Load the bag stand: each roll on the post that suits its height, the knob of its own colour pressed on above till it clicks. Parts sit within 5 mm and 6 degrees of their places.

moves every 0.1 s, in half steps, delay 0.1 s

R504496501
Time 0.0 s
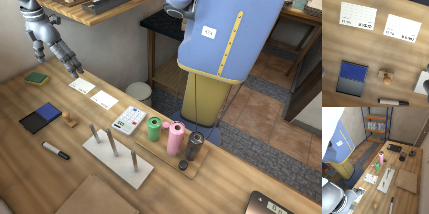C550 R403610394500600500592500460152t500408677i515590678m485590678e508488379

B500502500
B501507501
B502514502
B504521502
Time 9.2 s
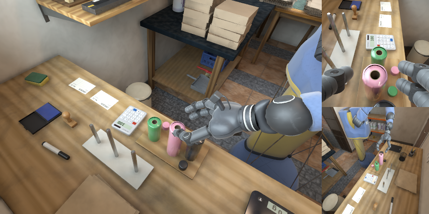C550 R522612330438567540554500584068t500454676i515544678m485544678e665486291

R504496501
R506494502
hold
hold
hold
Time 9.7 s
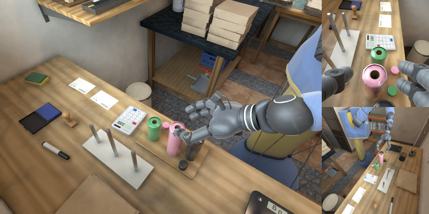C550 R523612330438567540554500584068t500454676i515544678m485544678e665485291

R499518504
R495538507e465524479
R493552508e455530476
R490552509e454534475
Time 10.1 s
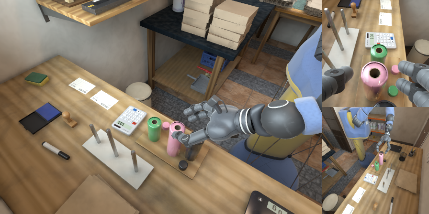C550 R521617331438567540554500584068t500454676i515544678m485544678e662488290

R490552511e456536474
R490544511e457534477
R492538510e460532480
R493530508e465526484
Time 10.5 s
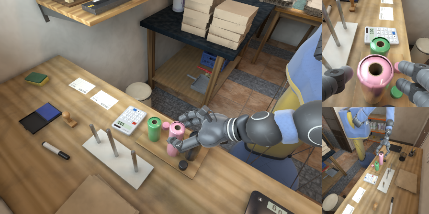C550 R519628332438567540554500584068t500454676i515544678m485544678e654494285

R496518505
R499504502
hold
hold
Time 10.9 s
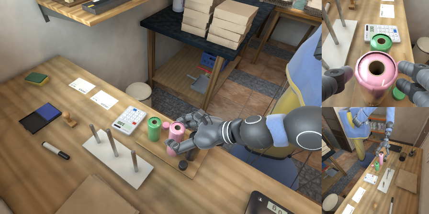C550 R518632333438567540554500584068t500454676i515544678m485544678e650497283

hold
Rt500504501i500496500m500496500
Rt500512501i500488500m500488500
Rt500512500i500488500m500488500
Rt500513500i500487500m500487500
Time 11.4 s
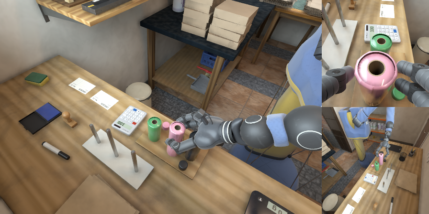C550 R518632333438567540554500584060t500458677i515540678m485540678e650497283

Rt500504499i500498499m500498499
Rt500511496i500495498m500491497
Rt500519493i500489496m500485495
Rt500520493i500486496m500483495
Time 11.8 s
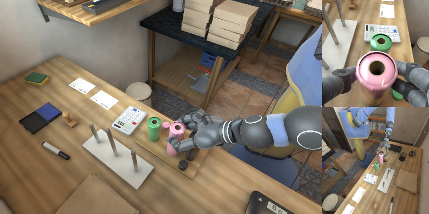C550 R518632333438567540554500584046t500465677i515533678m485536678e650497283

R502492501t500520494i500485496m500480495
R500468500500498500500
R494440498500496500500i500485496e512470521
R479416495500490500500t500518495e510456533
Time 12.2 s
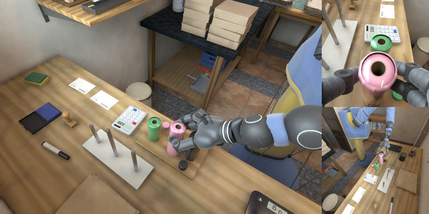C550 R517630333438567540554500584040t500469675i515530677m485533678e651496284

R458406492500486500500e499452540
R440408490500480500500e483454543
R427414491500476500500e468458542
R420420497499474502500e457460544
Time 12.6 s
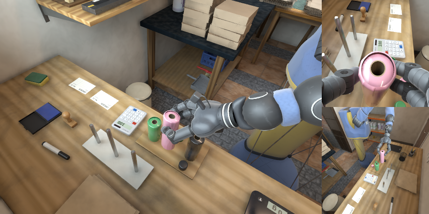C550 R509613331434567534545500589039t500470676i515529677m485532678e652485292

R421422506499472502500e449458550
R424424518499472502500e443454559
R426422531499472502500e438452567
R424424541499472502500e432454574
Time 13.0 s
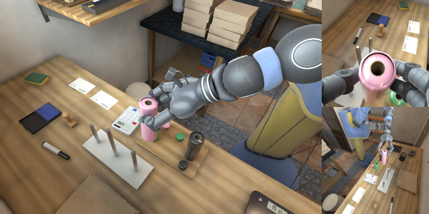C550 R491597331429568520527499596038t500470676i515529677m485532678e644475303

R421428544499474502500e429460577
R416440534499478502500e420472570
R414454523500480500500e418486558
R425470510500486500500e425500539
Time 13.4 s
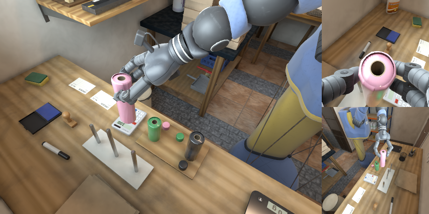C550 R474583338426567507509500600038t500470676i515529677m485532678e631466319

R444482502499490502500
R473488497
hold
hold
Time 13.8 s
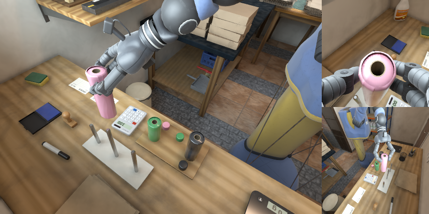C550 R461580338426568501501500600038t500470676i515529677m485532678e621465325

hold
hold
hold
R504498478
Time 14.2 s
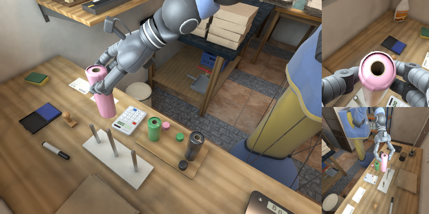C550 R461579339426567501501500600038t500470676i515529677m485532678e621465325

R506498453e499518472
R509502439502500501500e501522466
R508508446e497524467
R506520466e487524472
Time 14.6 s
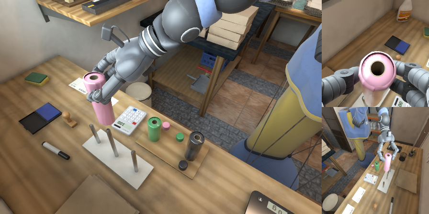C550 R461580331426567502501499600038t500470676i515529677m485532678e622468321

R501528490e477522481
R503532503e472520488
R503536503e473522486
R504552501e464530481
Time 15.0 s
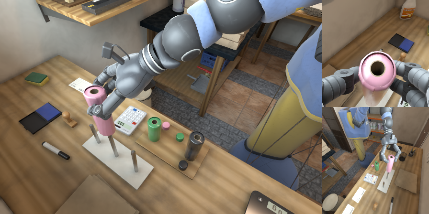C550 R461587326426567502502499600038t500470676i515529677m485532678e621471317

R504574501e456542474
R504590501i500488497e449550469
R504594499e447554469
R504596501e445558468
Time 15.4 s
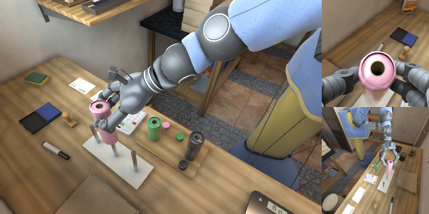C550 R462602326426567502501499600038t500470676i515529677m485532678e614478312

R506594502e445560470
R503586503e448558473
R504574501e455554476
R504554501e464544481
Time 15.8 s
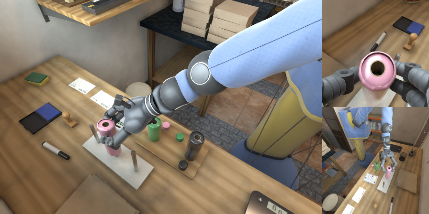C550 R462622326426567502501499600038t500470676i515529677m485532678e605488306

R506532502e474532489
R506512502e483520494
R504500501e488512498
Re487510500
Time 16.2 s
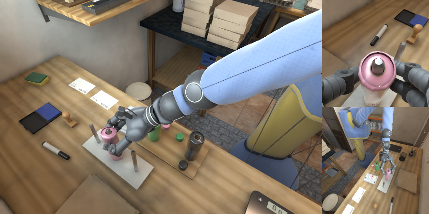C550 R462631326426567502501499600038t500470676i515529677m485532678e602494303

hold
Rt500514496i500491498m500487497
Rt500505499i500497499m500495499
Rt500499500i500501500m500501500
Rt500498500i500502500m500502500
Rt500498500i500503500m500503500
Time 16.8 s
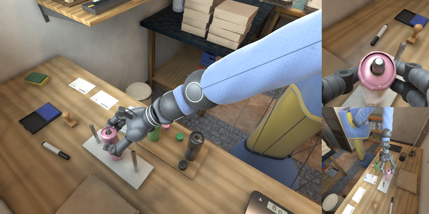C550 R462631326426567502501499600041t500468676i515530677m485533678e601494303

Rt500497500i500504500m500504500
Rt500488500i500513500m500512500
Rt500486500i500511501
Rt500491500m500506500
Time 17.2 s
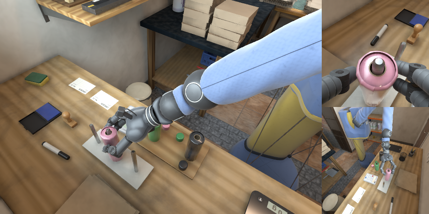C550 R462632326426567502501499600059t500459676i515539677m485542678e601494303

Rm500501500
R506494502
R524478504i500501500
R544460507501496503500e530472506
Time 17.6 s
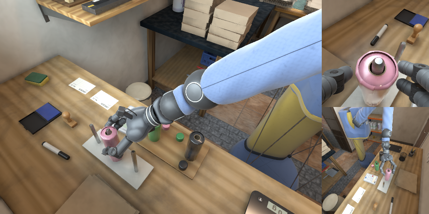C550 R462631326426567502501499600068t500453676i515544678m485545678e601494303

R569442516501490504500e545452518
R586440528501482504500e547442529
R591452543498478506500e533444539
R589472555497476508500e511452548
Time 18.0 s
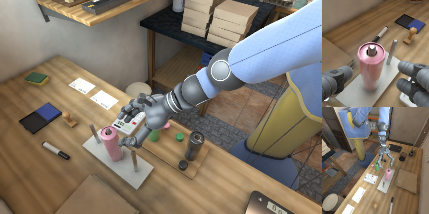C550 R477620330424565495492499600069t500453676i515544678m485545678e612484307

R584500568499478510500e478464556
R579520572499480510500e450476565
R577540570497484509500e426490565
R574552560497488509500e410504564
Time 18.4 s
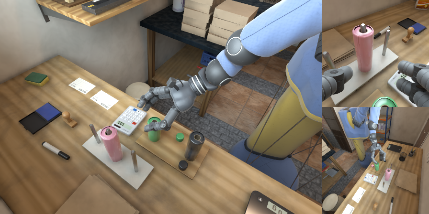C550 R494621343421559483478499597069t500453676i515544678m485545678e611474318

R559550542498492506500e414516551
R541542527499494504500e431520535
R521522514e457518519
R509506505e478510509
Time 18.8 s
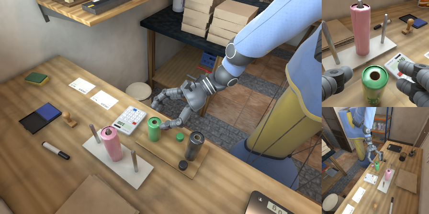C550 R504631351420556478472499596069t500453676i515544678m485545678e597476328

R504496501498500499500e489504502
Re491504501
hold
hold
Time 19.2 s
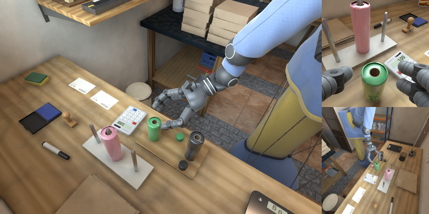C550 R505631351420556477472500596069t500453676i515544678m485545678e594476330

R492518499
R484538497
R479550495501500498500e448552480
R481552493e448552484
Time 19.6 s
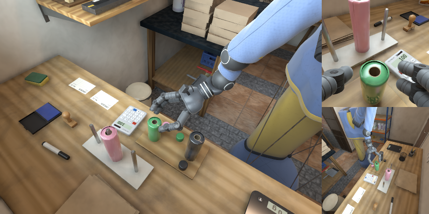C550 R502637351420556477472500596069t500453676i515544678m485545678e591480328

R484544497e457548485
R490536499e465546486
R496516499e478528490
R502502501e489514496
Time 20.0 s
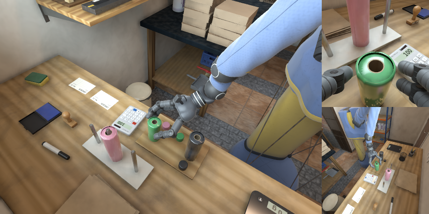C550 R498646349421556477472500596069t500453676i515544678m485545678e583489324

R504496501e494508498
Re494508500
hold
hold
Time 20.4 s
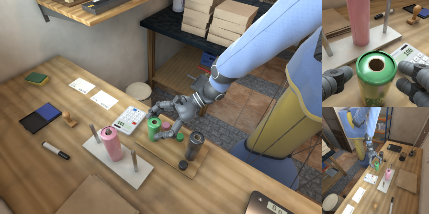C550 R498646349421556477472500596069t500453676i515544678m485545678e582490324

Rt500504500i500496500m500496500
Rt500512500i500488500m500488500
Ri500488500m500488500
Rt500511500i500488500m500488500
Rt500500501i500498500m500499500
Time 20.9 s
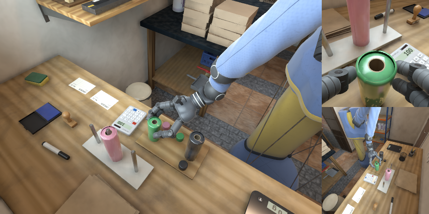C550 R498647349421556477472500596051t500462676i515535678m485536678e582490324

Rt500507498i500496498m500495498
Rt500516495i500491497m500489497
Rt500522493i500486496m500484496
R501492503t500520494m500484496
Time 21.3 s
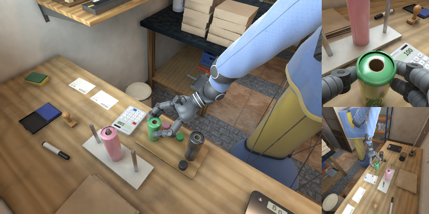C550 R498647349421556477472500596046t500465676i515532677m485535678e582490324

R499470502500496500500t500520494i500484496m500482495
R493446502500492500500i500484496m500481496
R475422504500484500500e499438593
R456410506500478500500m500483496e492434618
